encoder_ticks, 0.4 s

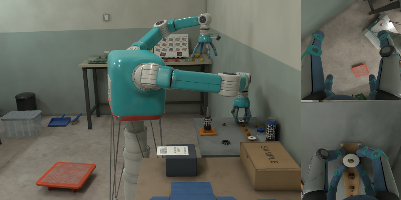R joints 79 41 -75 82 -95 83 -63, 523 -165 18, 0 -1 -100, 49 -87 1, 36, tips 0 -25 123, 25 0 122, 0 24 123, -24 0 122. L joints 112 66 -85 86 -65 99 -45, 489 275 295, 0 0 -100, 0 -100 0, 126, tips 0 73 123, 73 0 123, 0 -73 123, -73 0 123. Torso joints 374. Base. Camera -206 -1588 583, 18 95 -28, 98 -19 -4
2943,2510,1196,2985,966,2997,1337,36,0,-25,123,25,0,122,0,24,123,-24,0,122,3328,2799,1081,3030,1312,3169,1530,126,0,73,123,73,0,123,0,-73,123,-73,0,123,374,0,0,2048

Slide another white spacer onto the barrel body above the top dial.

2945,2512,1197,2987,967,2999,1338,16,0,-20,122,18,0,121,0,18,121,-17,0,121,3328,2799,1081,3030,1312,3169,1530,126,0,73,123,73,0,123,0,-73,123,-73,0,123,374,0,0,2048
